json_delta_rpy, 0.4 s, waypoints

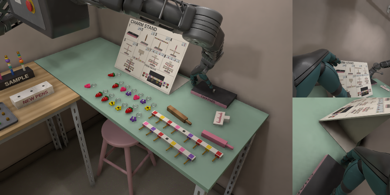R 541 -362 36, 30 -26 -92, 3 96 -26, 90, tips 15 -6 125, 21 99 126, 4 100 125, -12 99 122. L 242 254 311, 15 -84 -52, -92 7 -38, 96, tips 15 12 123, 21 -106 124, 4 -106 125, -13 -107 122. Base. Camera -384 -845 724, 57 55 -61, 69 -72 0

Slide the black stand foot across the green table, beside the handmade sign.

{"right": {"position": {"x": -0.9, "y": -42.6, "z": -10.2}, "rotation": {"roll": -0.1, "pitch": -0.1, "yaw": 0.1}, "thumb": {"thumb_x": -0.1, "thumb_y": -0.3, "thumb_z": -0.1}, "middle": {"middle_x": 0.1, "middle_y": 0.4, "middle_z": 0.1}, "ring": {"ring_x": 0.0, "ring_y": -0.1, "ring_z": 0.0}}, "left": {"position": {"x": 0.1, "y": -0.2, "z": 0.0}}, "base": {"forward": 0.2, "left": 0.0, "turn_left": 0.0}}
